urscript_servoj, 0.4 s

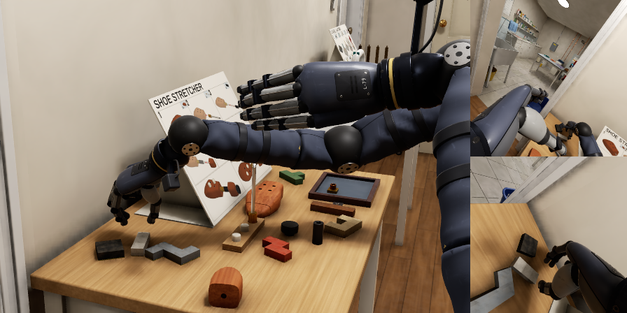R joints 54 22 -35 59 10 -71 16, 733 -329 55, -2 -36 -93, 100 -9 1, 36, tips 15 22 124, 24 73 125, 7 72 125, -10 40 66, -21 39 60. L joints 56 23 -42 136 20 -89 117, 498 -3 370, 42 -83 -36, -90 -43 -7, 96, tips 15 12 123, 21 -106 124, 4 -106 125, -13 -107 122, -28 -104 102. Torso joints 684. Base. Camera 600 750 518, -5 -95 -30, -100 5 2
servoj([0.9482, 0.3775, -0.6058, 1.0371, 0.1733, -1.2452, 0.2807]) # right
rq_move(160) # right
set_thumb([0.015, 0.022, 0.124]) # right
set_index([0.024, 0.073, 0.125]) # right
set_middle([0.007, 0.072, 0.125]) # right
set_ring([-0.010, 0.040, 0.066]) # right
set_little([-0.021, 0.039, 0.060]) # right
servoj([0.9840, 0.4081, -0.7340, 2.3773, 0.3515, -1.5542, 2.0491]) # left
rq_move(0) # left
set_thumb([0.015, 0.012, 0.123]) # left
set_index([0.021, -0.106, 0.124]) # left
set_middle([0.004, -0.106, 0.125]) # left
set_ring([-0.013, -0.107, 0.122]) # left
set_little([-0.028, -0.104, 0.102]) # left
set_torso([0.684])
set_base([0.000, 0.000, 0.0000])

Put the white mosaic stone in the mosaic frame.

servoj([0.9440, 0.3709, -0.6500, 1.0653, 0.1729, -1.2782, 0.3204]) # right
rq_move(161) # right
set_index([0.024, 0.072, 0.125]) # right
set_ring([-0.010, 0.040, 0.067]) # right
set_little([-0.021, 0.038, 0.060]) # right
servoj([0.9867, 0.4062, -0.7341, 2.3766, 0.3524, -1.5569, 2.0491]) # left
set_base([0.000, 0.000, -0.0002])
